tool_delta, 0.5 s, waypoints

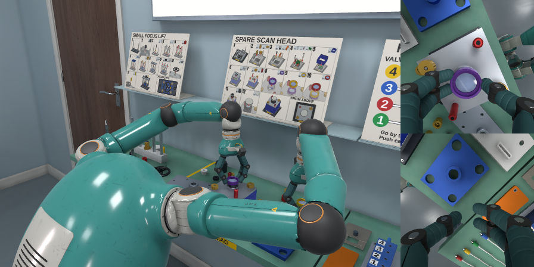R 294 497 741, 0 100 1, 100 0 8, 15, tips 0 -16 145, 12 16 147, -12 16 146. L 113 498 921, 5 99 -10, -94 1 -34, 36, tips 0 26 145, 12 -26 146, -12 -27 146. Base. Camera 651, 0 34 94, 100 0 0

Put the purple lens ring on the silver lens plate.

R500500500500500500499t500500500i500501500m500500500 L495497510500500500485t500486496i500510497m500511497 B500500500
